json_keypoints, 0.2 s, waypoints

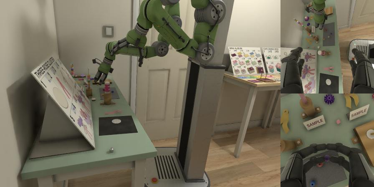R 519 -124 42, 40 -6 -91, -14 -99 0, 0, tips 18 -8 131, 18 5 130, -18 13 130, -18 -13 130. L 336 123 253, 38 -44 -82, -93 -16 -34, 126, tips 18 74 147, 18 -74 147, -18 -74 147, -18 74 147. Base. Camera 336 1015 378, -8 -94 -33, -100 7 4
{"right": {"points": [471.0, -117.5, 152.0, 520.8, -114.3, 42.4, 518.0, -134.1, 42.4], "thumb": [18.4, -7.8, 130.5], "index": [18.4, 4.8, 130.5], "middle": [-18.4, 12.8, 130.4], "ring": [-18.4, -13.4, 130.4]}, "left": {"points": [290.6, 176.3, 350.5, 268.0, 111.6, 227.9, 403.3, 135.2, 277.5], "thumb": [18.4, 74.0, 146.6], "index": [18.4, -74.1, 146.5], "middle": [-18.4, -74.1, 146.5], "ring": [-18.4, 74.1, 146.5]}, "base": [0.0, 0.0, 0.000]}

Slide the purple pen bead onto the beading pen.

{"right": {"points": [484.4, -91.0, 235.8, 530.7, -77.4, 125.5, 532.1, -97.3, 125.4], "thumb": [18.4, -5.9, 129.6], "index": [18.4, 2.0, 128.3], "middle": [-18.4, 10.5, 129.6], "ring": [-18.4, -11.1, 129.6]}, "left": {"points": [290.9, 176.9, 350.2, 268.4, 112.1, 227.6, 403.8, 135.7, 277.3]}, "base": [-0.4, -0.3, 0.000]}
